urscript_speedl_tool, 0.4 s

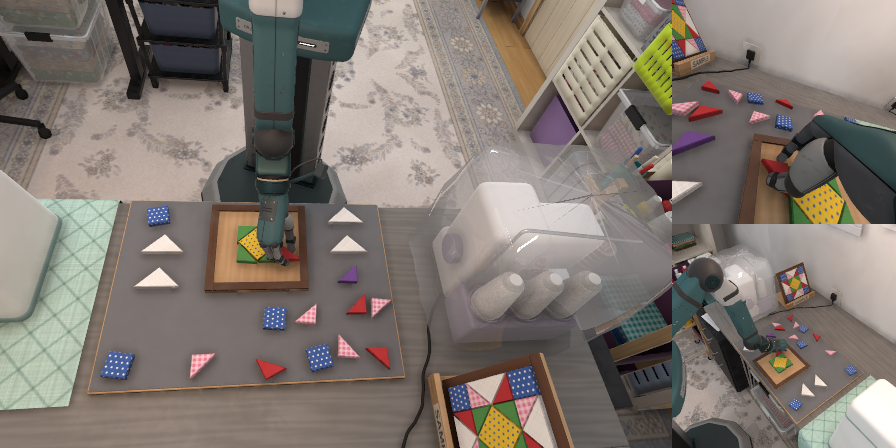R 5 738 400, 32 94 -12, -34 0 -94, 9, tips 15 29 125, 16 62 126, 6 44 69. Base. Camera 782, 12 83 54, 99 -14 0

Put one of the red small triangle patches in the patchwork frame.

speedl(in_tool([-0.006, -0.001, 0.015, 0.00, 0.00, 0.00]), a=5)
rq_move(255)
set_thumb([0.000, 0.000, 0.000])
set_index([0.000, 0.000, 0.000])
set_middle([0.000, 0.000, 0.000])
set_base([0.000, 0.000, 0.000])
